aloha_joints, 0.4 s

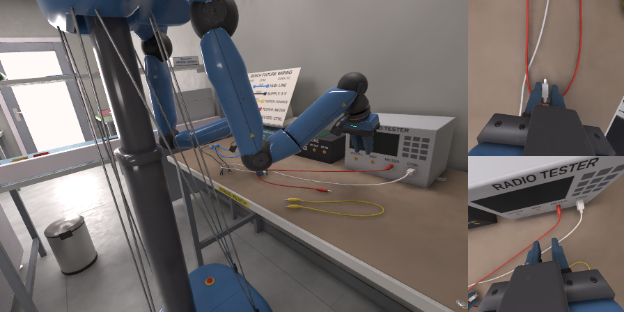R joints 29 6 120 12 -105 -23, 479 -385 133, 40 0 -91, 0 -100 0, 24. L joints -44 -10 116 11 -86 -28, 315 -66 16, 11 -37 -92, -96 -29 0, 20. Torso joints 732. Base. Camera -254 -742 403, 52 79 -33, 81 -57 -11
[-0.760, -0.173, 2.019, 0.192, -1.503, -0.497, 0.22, 0.502, 0.106, 2.099, 0.205, -1.832, -0.410, 0.25, 0.732, 0.000, 0.000, 0.000]

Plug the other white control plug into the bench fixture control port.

[-0.756, -0.175, 2.019, 0.192, -1.506, -0.502, 0.07, 0.501, 0.106, 2.100, 0.204, -1.833, -0.409, 0.25, 0.732, 0.000, 0.000, 0.000]
